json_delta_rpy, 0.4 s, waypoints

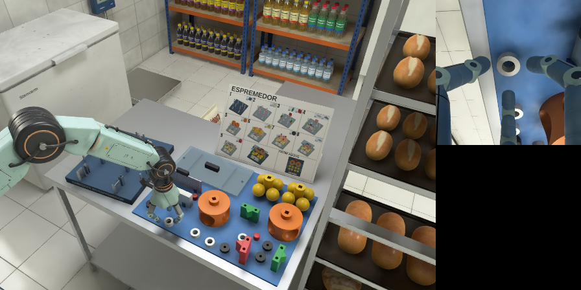R 382 -452 52, 0 0 -100, 57 -82 0, 47, tips 0 -32 147, 27 16 147, -27 16 147. Base. Camera -334 -710 1022, 75 9 -66, 13 -99 1

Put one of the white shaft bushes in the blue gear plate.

{"arm": {"position": {"x": 0.4, "y": -1.0, "z": -26.9}, "rotation": {"roll": -0.1, "pitch": -0.1, "yaw": 0.0}, "grip": 0.19, "thumb": {"thumb_x": 0.0, "thumb_y": 6.6, "thumb_z": -1.7}, "index": {"index_x": -8.0, "index_y": -4.5, "index_z": -2.3}, "middle": {"middle_x": 8.0, "middle_y": -4.5, "middle_z": -2.3}}}
